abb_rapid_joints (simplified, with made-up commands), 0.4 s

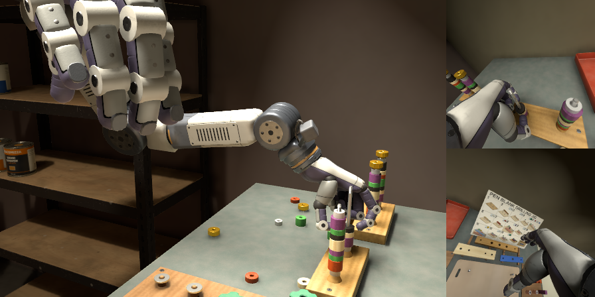R joints 79 6 -67 80 -140 94 -118, 633 53 355, 0 0 -100, 100 0 0, 96, tips 15 -12 123, 21 106 124, 4 106 125, -13 107 122, -28 104 102. L joints 4 28 18 85 16 -57 46, 539 539 62, 30 -20 -93, -56 -83 0, 19, tips 17 -23 107, 17 -70 108, 6 -44 68, -10 -41 58, -22 -40 53. Torso joints 856. Camera 870 -72 387, -70 67 -25, 69 72 0
T_ROB_R: MoveAbsJ [78.9,5.6,-66.6,80.2,-139.9,94.0,-117.7], v10, fine, tool0;
T_ROB_R: g_MoveTo 96.0;
T_ROB_R: Set_thumb [15.0,-12.0,123.1];
T_ROB_R: Set_index [21.1,105.6,124.2];
T_ROB_R: Set_middle [4.0,106.3,125.3];
T_ROB_R: Set_ring [-12.5,106.7,121.6];
T_ROB_R: Set_little [-28.1,104.4,102.2];
T_ROB_L: MoveAbsJ [4.2,27.9,18.4,85.2,16.0,-57.2,46.3], v10, fine, tool0;
T_ROB_L: g_MoveTo 18.5;
T_ROB_L: Set_thumb [16.9,-23.3,106.9];
T_ROB_L: Set_index [17.4,-69.8,107.7];
T_ROB_L: Set_middle [6.1,-43.9,67.5];
T_ROB_L: Set_ring [-10.0,-40.6,58.2];
T_ROB_L: Set_little [-22.0,-40.1,52.6];
Set_torso [855.5];

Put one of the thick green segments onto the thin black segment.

T_ROB_L: MoveAbsJ [3.9,28.0,18.6,85.6,15.8,-57.6,46.5], v10, fine, tool0;
T_ROB_L: g_MoveTo 17.7;
T_ROB_L: Set_thumb [16.9,-22.9,106.8];
T_ROB_L: Set_index [17.4,-70.5,107.6];
T_ROB_L: Set_middle [6.1,-43.4,73.4];
T_ROB_L: Set_ring [-10.2,-40.3,63.4];
T_ROB_L: Set_little [-21.7,-39.7,57.5];
